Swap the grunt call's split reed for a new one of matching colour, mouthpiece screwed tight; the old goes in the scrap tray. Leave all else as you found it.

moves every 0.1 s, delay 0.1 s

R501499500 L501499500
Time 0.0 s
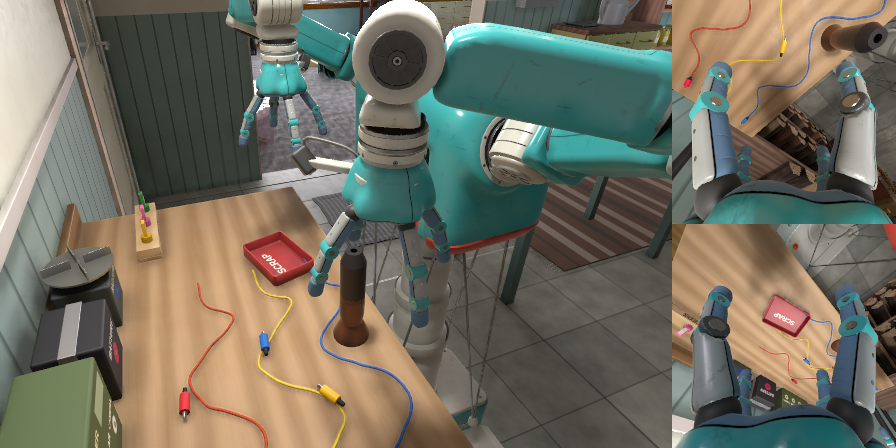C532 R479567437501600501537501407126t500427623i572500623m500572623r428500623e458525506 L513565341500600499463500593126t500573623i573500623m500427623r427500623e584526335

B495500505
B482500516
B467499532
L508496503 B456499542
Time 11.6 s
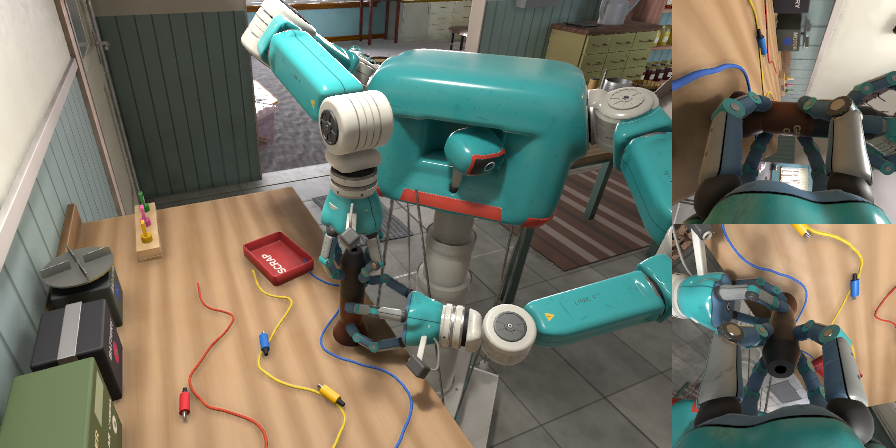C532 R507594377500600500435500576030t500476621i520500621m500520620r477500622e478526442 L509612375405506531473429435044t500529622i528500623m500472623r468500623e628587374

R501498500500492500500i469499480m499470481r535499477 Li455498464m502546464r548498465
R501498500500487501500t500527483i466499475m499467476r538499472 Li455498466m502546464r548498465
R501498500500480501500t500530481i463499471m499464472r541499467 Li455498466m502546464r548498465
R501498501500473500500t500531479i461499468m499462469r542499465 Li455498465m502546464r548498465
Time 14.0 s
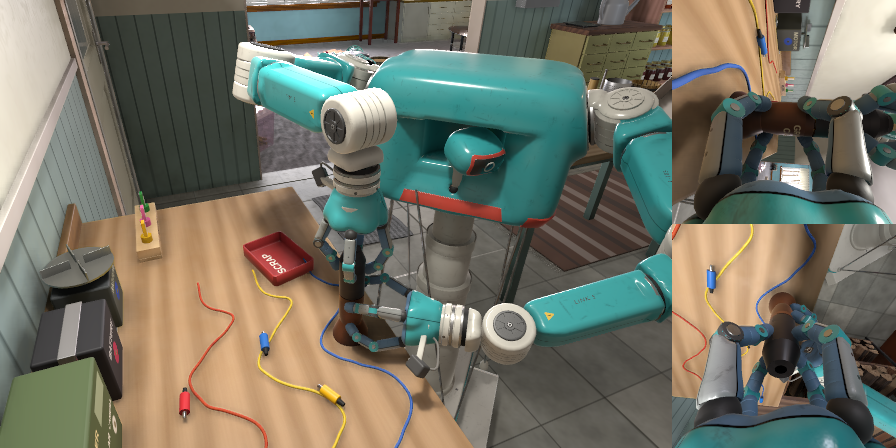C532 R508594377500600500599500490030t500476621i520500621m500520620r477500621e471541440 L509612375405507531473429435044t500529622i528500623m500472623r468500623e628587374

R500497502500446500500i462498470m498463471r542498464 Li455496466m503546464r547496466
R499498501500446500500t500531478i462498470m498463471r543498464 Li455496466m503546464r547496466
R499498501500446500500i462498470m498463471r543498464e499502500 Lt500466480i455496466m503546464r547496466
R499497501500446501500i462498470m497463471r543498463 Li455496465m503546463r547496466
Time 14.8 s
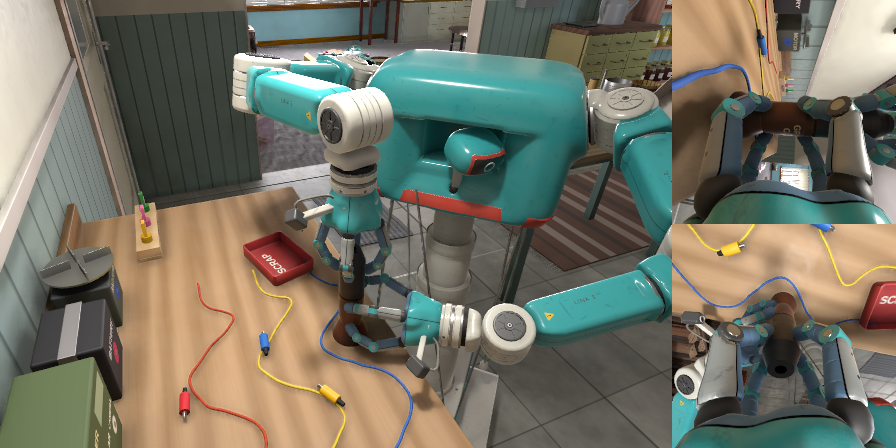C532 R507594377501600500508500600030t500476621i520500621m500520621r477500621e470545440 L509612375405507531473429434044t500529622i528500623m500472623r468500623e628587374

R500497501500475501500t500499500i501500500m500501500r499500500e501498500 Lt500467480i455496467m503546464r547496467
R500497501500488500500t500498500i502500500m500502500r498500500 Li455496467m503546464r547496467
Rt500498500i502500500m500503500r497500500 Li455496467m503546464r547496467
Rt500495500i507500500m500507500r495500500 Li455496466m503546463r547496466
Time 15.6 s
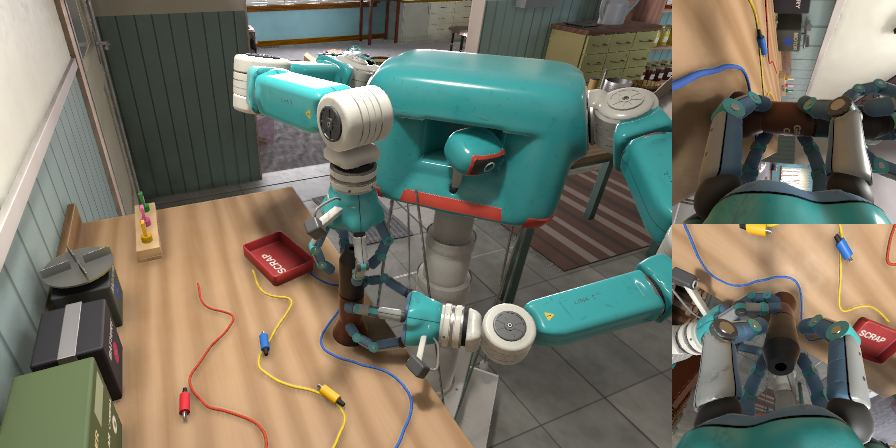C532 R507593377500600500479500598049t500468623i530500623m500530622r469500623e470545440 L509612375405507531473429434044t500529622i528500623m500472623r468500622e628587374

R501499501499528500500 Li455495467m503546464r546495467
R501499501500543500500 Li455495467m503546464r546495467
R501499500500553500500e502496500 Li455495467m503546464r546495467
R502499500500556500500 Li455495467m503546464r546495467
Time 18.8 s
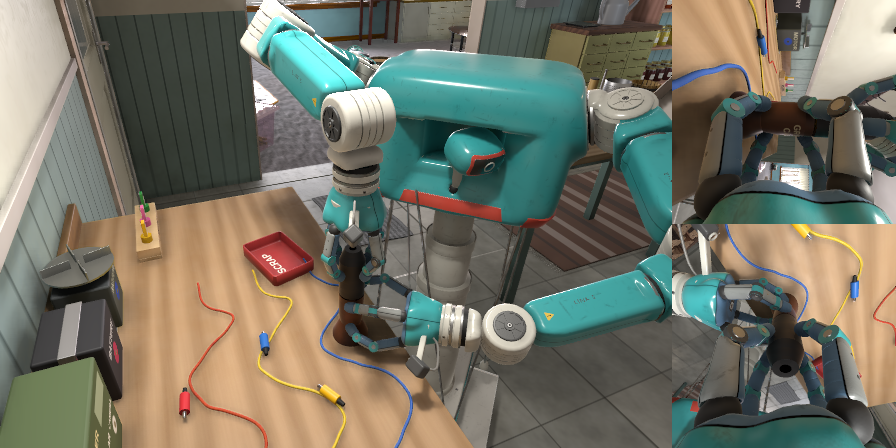C532 R508593377500600500434500575034t500478624i524500625m500525624r477500624e478527442 L509612375405507531473429434044t500529622i528500623m500472623r469500622e628587374

Rt500527481i459500467m500459468r539500469 Li456494468m504546464r545494469
Rt500521487i466500476m500466477r532500478 Li456494468m504546464r545494469
Ri467500477m500467478 Li456493468m504546464r545493469
R502497501i467500478 Li456493468m504546464r545493469
Rr532500479 Li456493468m505546464r545493469
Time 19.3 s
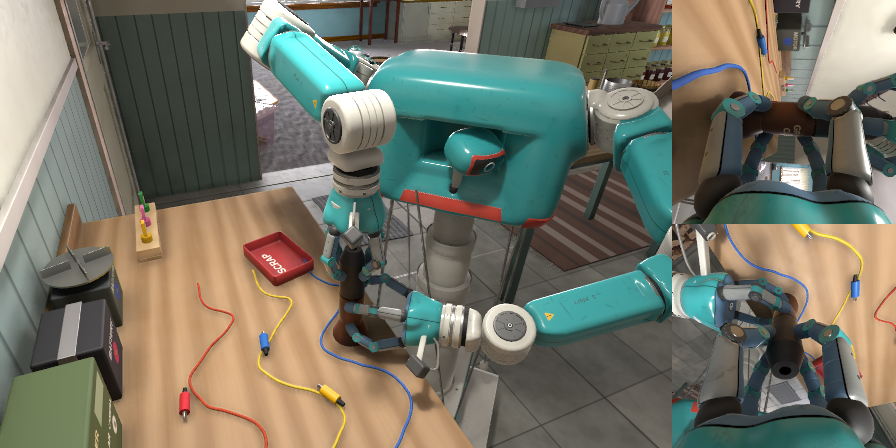C532 R508594377500600500435500576030t500479621i522500623m500523622r479500622e478527442 L509612375405507531473429435044t500529622i528500623m500472623r468500622e628587374

Rt500522487i465500475m500465476r533500477 Lt501469482i456493468m505546463r545493469
Rt500525484i461500470m500462471r537500472 Lt501469482i456493468m505546463r545493469
Rt500527481i459500465m500459466r540500467 Lt501469482i456493468m505546463r545493469
R501497501500498500500t500528480i457500463m500458464r541500465 Lt501469482i456493468m505546463r545493469
R501497501500490500500 Lt501469482i456493468m505546463r545493469
R501496501500479500500 Lt501469482i456493468m505546463r545493469
R501496501500464500500e497502501 Li456493468m505546463r544493469
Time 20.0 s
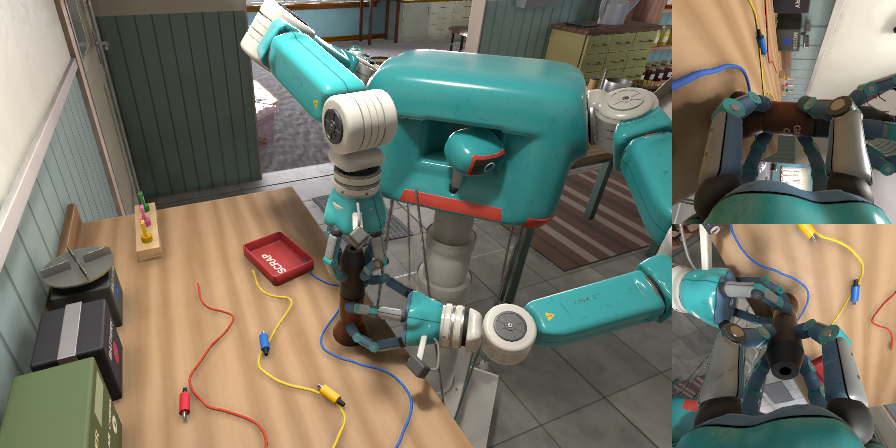C532 R508594377500600500427500569030t500479621i522500622m500523622r479500622e478527442 L509612375405507531473429435044t500529622i528500623m500472623r468500622e628587374

R501497501499451500500e496503500 Lt501469483i456493468m505546463r544493469
R501497502499445500500 Lt501469483i456493468m505546463r544493469
R501497502500443501500 Lt501469483i456493468m505546463r544493469
R500497501500443501500 Lt501469483i456493468m505546463r544493469
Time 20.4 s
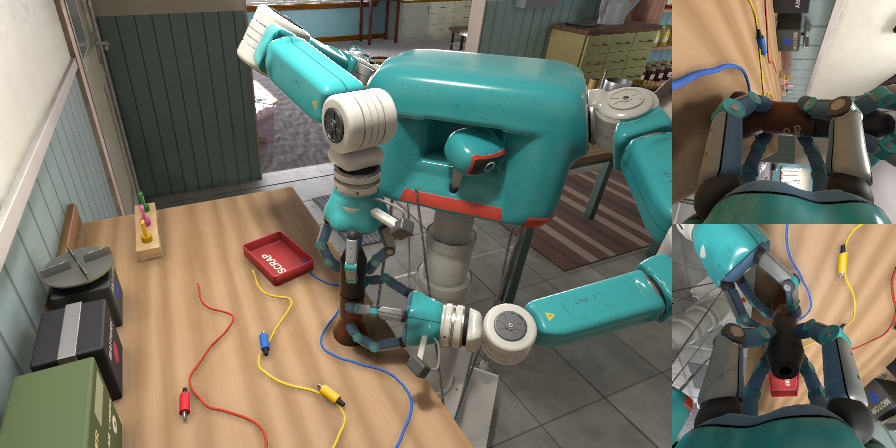C532 R508594377500600500400500505030t500479621i522500622m500523622r479500622e476529442 L509611375405507531473429435044t500529622i528500623m500472623r468500622e628587374

R501496501500443501500e496507499 Lt501469483i456493468m505546463r544493469
R500496501500444500500e496506500 Lt501469483i456493468m505546464r544493470
R500497502500444500500e497505499 Lt501469483i456493468m505546463r544492470
R500497501500443501500 Lt501469483i456493468m505546463r544492470
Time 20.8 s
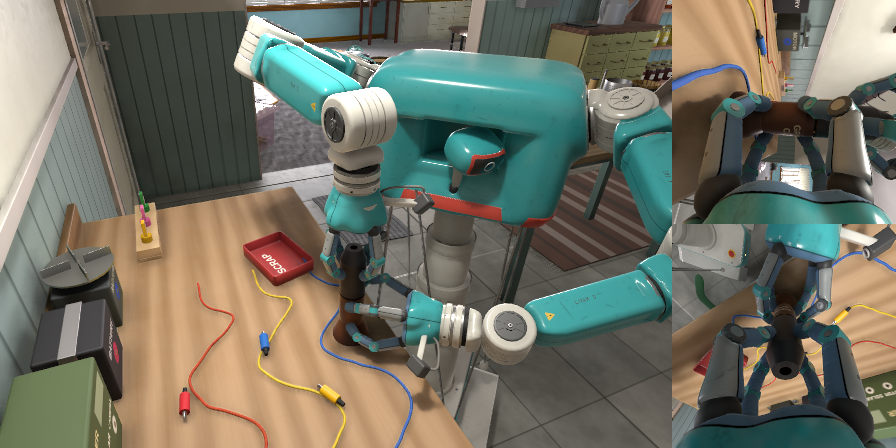C532 R508594377500600500429500429030t500479621i522500622m500523622r479500622e474533441 L509611375405507531474429435044t500529622i528500623m500472623r468500622e628587374

R501496501500443501500 Lt501469483i456492468m505546463r544492470
R501497501500443501500t500526482i460500467m500460468r539500469 Lt501469483i456492468m505546463r544492470
R500497501500443501500i459501466m500459467r540501468e498506499 Lt501469483i456492468m505546463r544492470
R500497501500444501500t500528480i458500463m500458464r541501465 Lt501469483i456492468m505546463r544492470
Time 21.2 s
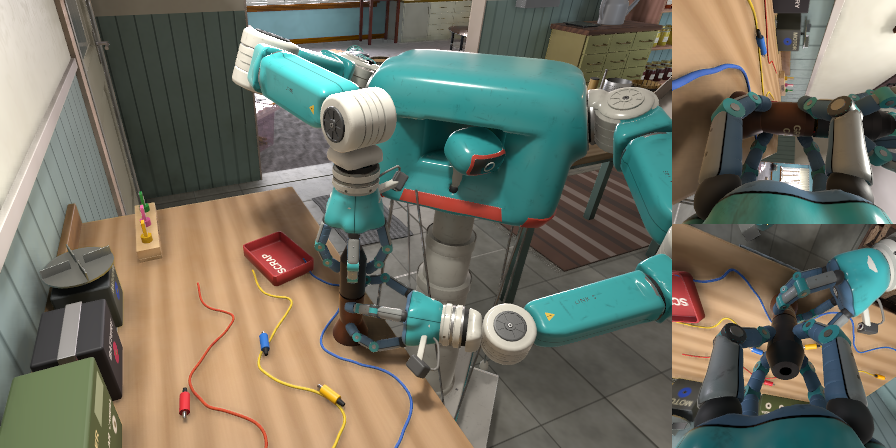C532 R508593377500600499505499400030t500479621i522500622m500523622r479500622e472537441 L509611375405507531473429435044t500529622i528500623m500472623r468500622e628587374

R501496501500444501500 Lt501470483i456492468m505546463r544492470
R501497501500443501500t500525483i460501468m500460469r538501470e500505497 Lt501470483i456492468m505546463r544492470
R501497501501443501500t500528480i458501464m500458464r541501465 Lt501470483i456492468m505546463r544492470
R501497501500443501500 Lt501470483i456492468m505546463r544492470
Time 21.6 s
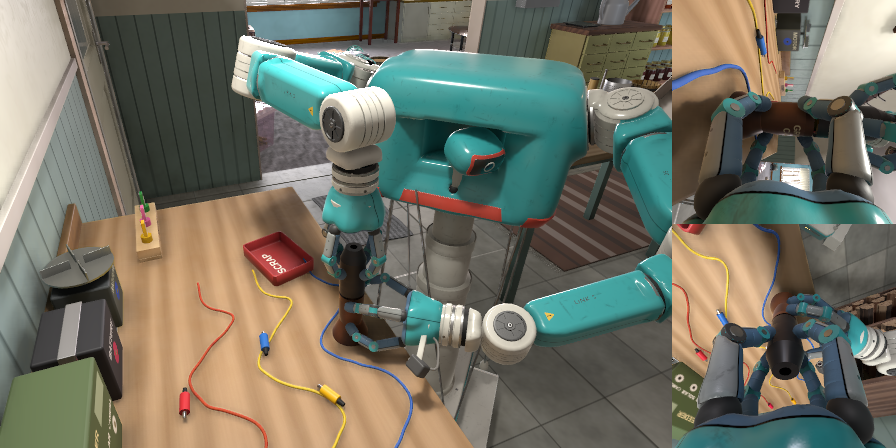C532 R508593377500600499577500437030t500479621i522500622m500523622r479500622e472539440 L509611375405507531474429435044t500529622i528500623m500472623r468500622e628587374

R501497500500443500500e500504499 Lt501470483i456492468m505546463r544492470
R500497500500444501500r541501465 Lt501470483i456492468m505546463r544492470
R501496501500444501500 Lt501470483i456492468m506546463r544492470
R501496501500443501500t500526483i460501468m500460468r539501469 Lt501470483i456492468m506546463r544492470
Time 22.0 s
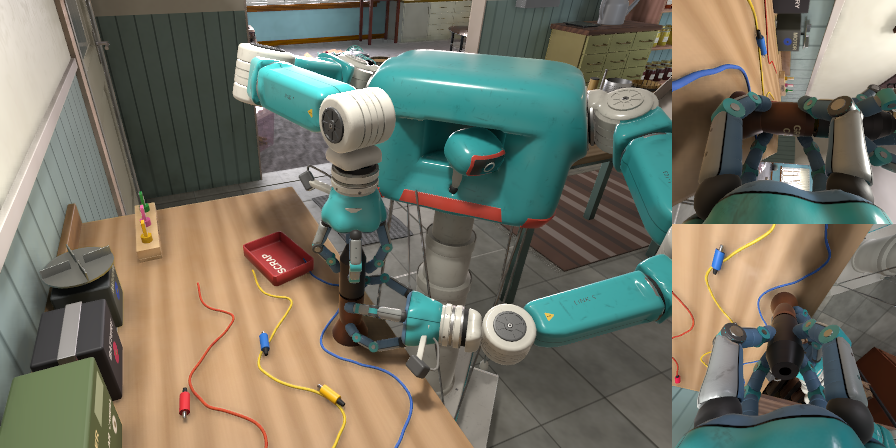C532 R508593376500600500599500514030t500479621i522500622m500523622r479500622e471541440 L509611375405507531474429435044t500529622i528500623m500472623r468500622e628587374

R501497501500443501500t500521488i465501476m500465476r533501477e500501500 Lt501470483i456492468m506546463r544491470
R501497501500443501500t500520488i466501477m500466477r532501478 Lt501470483i456492468m506546463r544491470
R502496501500443501500t500520489i467501478m500467478r531501479 Lt501470483i456492468m506546463r544491470
R501497501500444500500t500520489i467501478r532501479 Lt501470483i456492468m506546463r543491470
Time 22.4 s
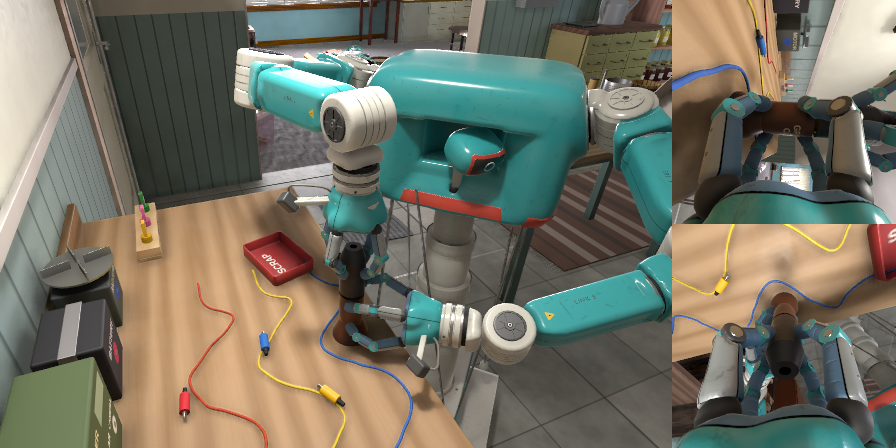C532 R508593376500600500556500583030t500479621i522500622m500523622r479500622e471543439 L509611375405507531473429435044t500529622i528500623m500472623r468500622e628587374

R501497501500446500500t500515492i473501485m500474485r525501486e499504500 Li456493468m506546463r543491470
R501496501500455501500t500505497i490500496m500490496r509500496 Li456493468m506546463r543491470
R501496501499466501500t500499500i501500500m500501500r499500500 Li456493468m506546463r543491470
R501496501499482500500t500498500i501500500m500502500r498500500 Lt501470484i456493468m506546463r543491471
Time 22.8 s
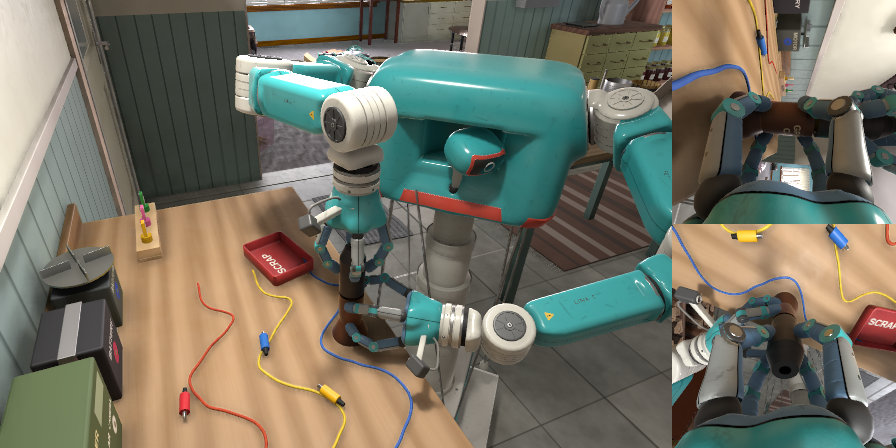C532 R508593376499600500488500599032t500478621i523500623m500524622r478500622e471545439 L509611375405507531473429435044t500529622i528500623m500472623r468500622e628587374

R500497501500494500500t500497500i502500500m500502500r497500500 Lt501470484i456493468m506546463r543491471
Rt500497500i503500500m500503500r497500500 Lt501470484i456493468m506546463r543491471
Rt500493501i508500500m500506500r493500500 Lt501470483i456493468m506546463r543491471
Ri507500500m500506500r493500501 Lt501470483i456493468m506546463r543491471
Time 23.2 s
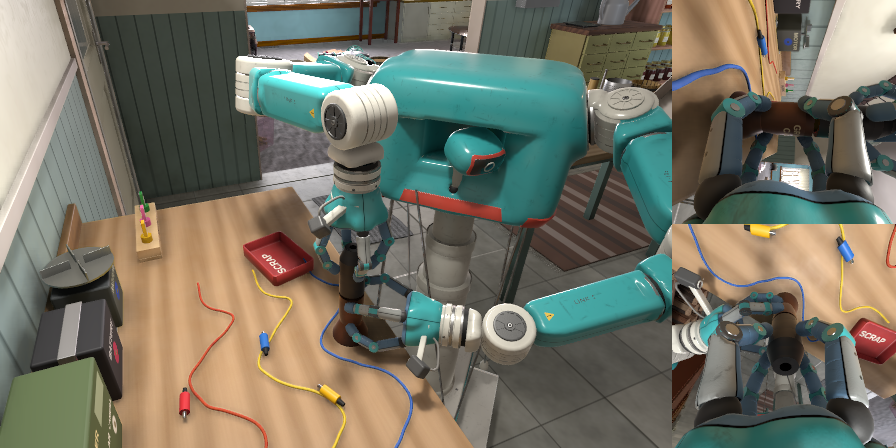C532 R508592376500600500477500597039t500474622i527500623m500527623r474500622e471545439 L509612375405507531473429434044t500529622i528500623m500472623r469500622e628587374

Rt500495501i505500500 Lt501470483i456493468m506546463r543491471
Rt500497501 Lt501470483i456493468m506546463r543491471
R499500502r498500500 Lt501470483i456493468m506546463r543491471
Rm500501500 Lt501470483i456493468m506546463r543491471
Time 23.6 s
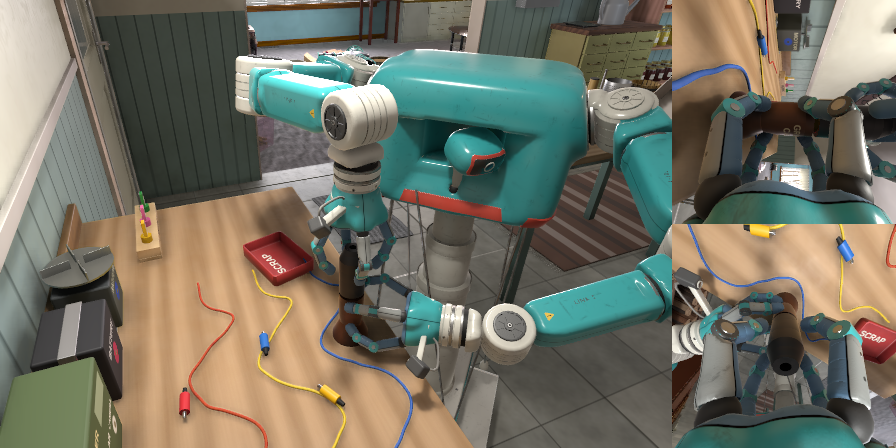C532 R508592376500600500477500597050t500468623i533500623m500532623r469500623e471545439 L509612375405507531473429434044t500529622i528500623m500472623r469500622e628587374

R500499501 Lt501470483i456493468m506546463r543491471
Lt501470483i456493468m506546463r543491471
Lt501470484i456493468m506546463r543491472
R500499501500505499500 Lt501470484i456493468m506546463r543491472
R500499501500514499500 Lt501470484i456493468m506546463r543491472
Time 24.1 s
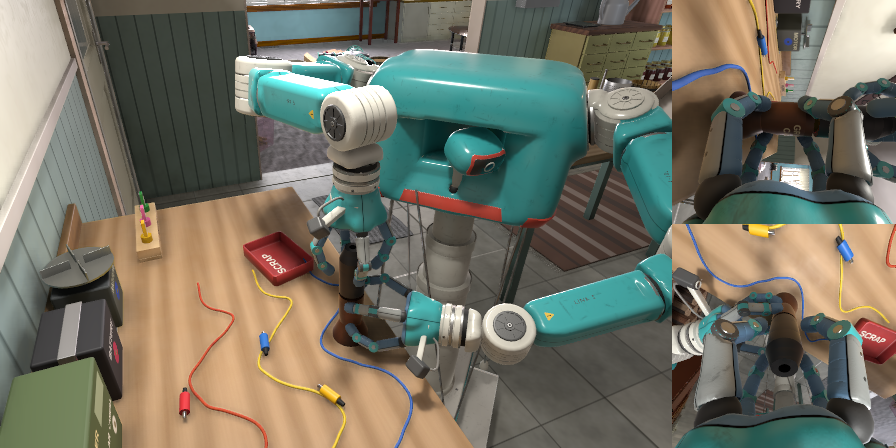C532 R508593377500600500478500598051t500468623i533500623m500533623r467500623e471545439 L509612375405507531473429435044t500529622i528500623m500472623r469500622e628587374

R500499501500528499500e500497500 Lt501470484i456493468m506546463r542491472
R501499501500543500500 Lt501470484i456493468m506546463r542491472
R501498501500553500500 Lt501470483i456493468m507546463r542491472
R501499501500556499500e501496500 Lt501470483i456493468m507546463r542491472
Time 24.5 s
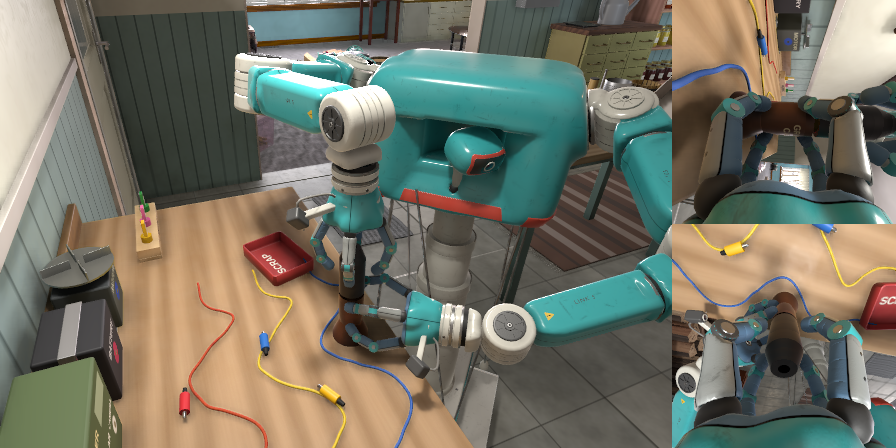C532 R508593377500600500527500596051t500468623i533500623m500533623r467500623e471545439 L509612375405507531473429435044t500529622i528500623m500472623r469500622e628586374

R500499501500556499500 Lt501470484i456493468m507546463r542491472
R500498501500556500500e501494501 Lt501470484i456493468m507546463r542491472
R500498501500556500500 Lt501470483i456493468m507546463r542491472
R501498501500556499500 Lt501470483i456493468m507546463r542491472
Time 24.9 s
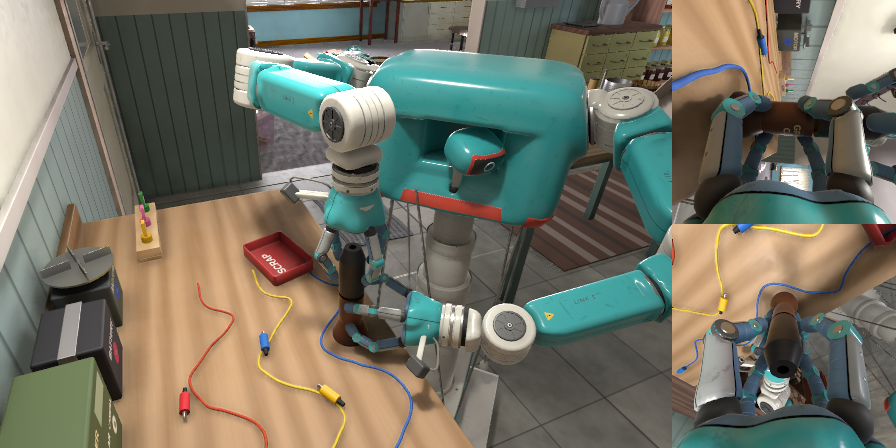C532 R508593377500600500589500546051t500468623i533500623m500533623r467500623e471543440 L509612375405507531473429434044t500529622i528500623m500472623r469500622e628587374

R500499501500556499500e501494501 Lt501470483i456493468m507546463r542491472
R500498501500556499500 Lt501470484i456493468m507546463r542491473
R501498501500556499500 Lt501470484i456493468m507546463r542491473
R500499501500556499500e502494500 Lt501470484i456493468m507546463r542491473
